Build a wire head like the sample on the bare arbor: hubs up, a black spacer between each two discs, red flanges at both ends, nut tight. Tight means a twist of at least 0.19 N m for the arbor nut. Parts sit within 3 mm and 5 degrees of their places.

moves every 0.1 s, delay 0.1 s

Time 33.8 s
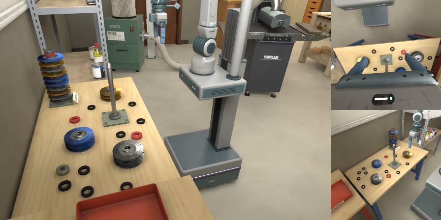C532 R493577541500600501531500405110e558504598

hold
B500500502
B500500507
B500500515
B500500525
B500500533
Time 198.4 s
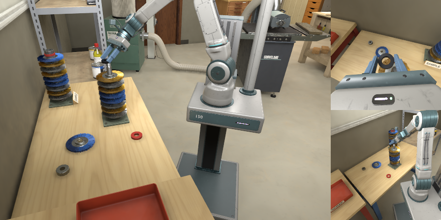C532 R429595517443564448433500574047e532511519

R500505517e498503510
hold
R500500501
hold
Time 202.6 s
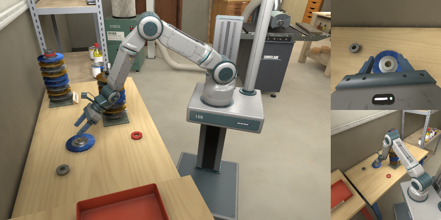C532 R398666468433565465455500589070e484550492

R498511501
R500504500
hold
hold
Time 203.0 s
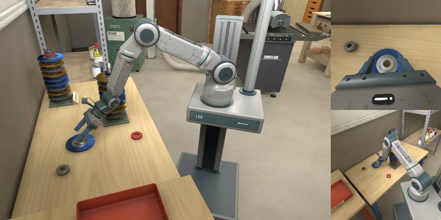C532 R397670468432564465455500589070e481557491

R500509500
R500518500
R500521500
R500517500
R500511500
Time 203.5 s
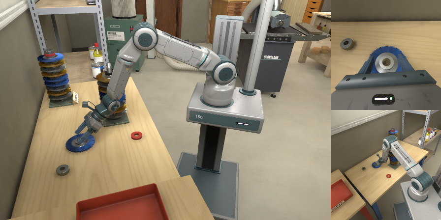C532 R397676468432564465455500589070e479561490

R500507500
hold
hold
R500500500500500500460
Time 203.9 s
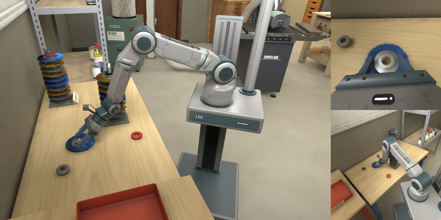C532 R397679468432564465455500589070e478564490

hold
hold
hold
R501498500500500500490
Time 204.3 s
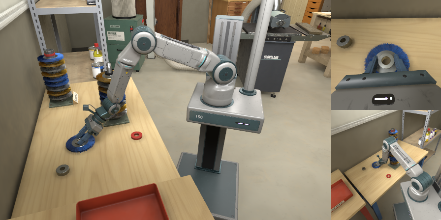C532 R397679468432564465455500589046e478564489

R502492500500500500490
R504483500500500500490
R508468500500499500500
R512454500
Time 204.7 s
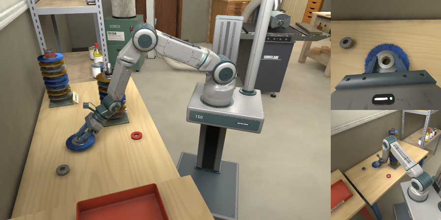C532 R398675468432564465455500589046e479561490

R513445502500498500500e524454514
R513442503500497500500e527454519
R513442506e530456522
R514442509499498501500
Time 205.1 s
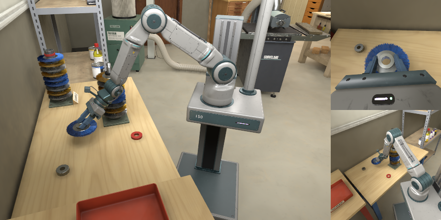C532 R403654469433565463452500588046e488544494

R514443513499498501500
R514445517499498501500
R515447521
R516448524499499501500
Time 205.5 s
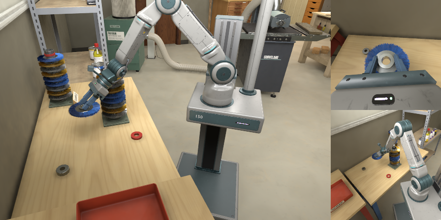C532 R409631474433563461450500587046e502528503

R515448527499500502500
R515450529
R515451530
R515452532499501501500
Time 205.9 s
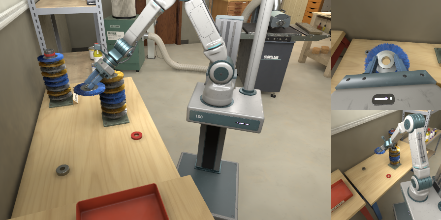C532 R415611485432562461450500587046e518517511

R515454536
R515459539500502501500
R516468545501501500500
R516479549501500499500
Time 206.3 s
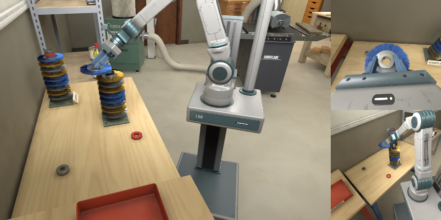C532 R422594499431561462452500587046e533510512

R516492552501499498500
R514503549501499497500
R511508538
R506508524
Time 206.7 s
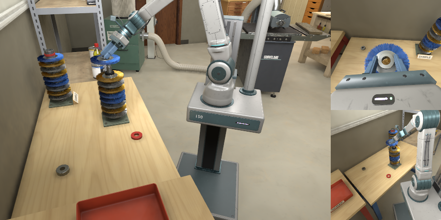C532 R428592519433564462451501587046e538509514

R503504511
hold
hold
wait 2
R500504499e499501504
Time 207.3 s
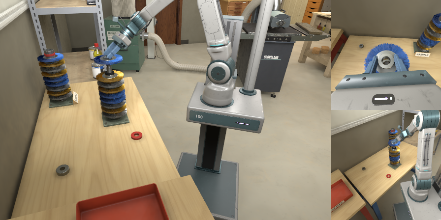C532 R429593524433564462451500587046e536509516

R499508499e497502505
R499512500e495503505
R499513500e494503504
R500515499
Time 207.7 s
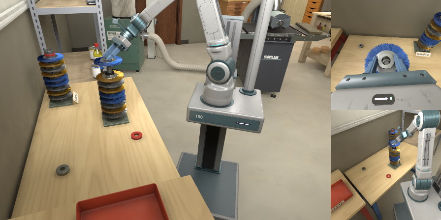C532 R428596524433564462451501587046e535510518

R501518499
R501521500
R500520501
R500516500
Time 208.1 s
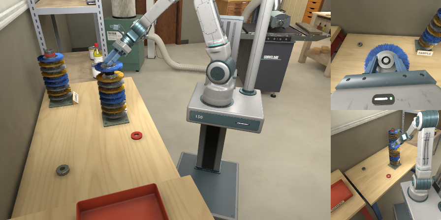C532 R429603523433564462451500587047e532512520

R500512500500500500523
R500506500
hold
hold
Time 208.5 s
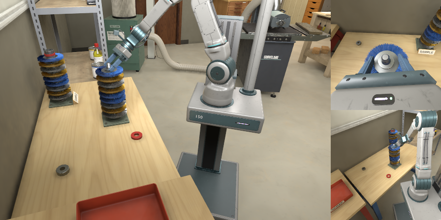C532 R428608523433564462451501587070e529513522

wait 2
R506498503500500500510
R514495506
R529491507500499501500
R542489504499498501500
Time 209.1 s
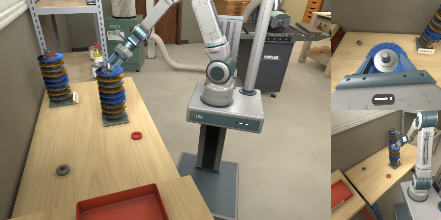C532 R431608525433564462451500587080e531512521

R552489496499498501500
R554494489499497501500
R550506479499495501500
R543520474500493500500
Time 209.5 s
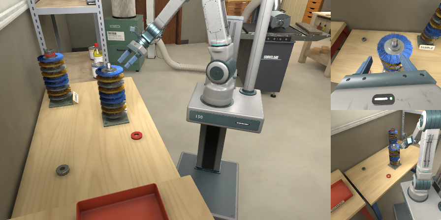C532 R450604524433562459448500586080e545507516

R529535471500491500500
R516546471500490499500
R504552473500491499500e458514525
R499553474501492499500
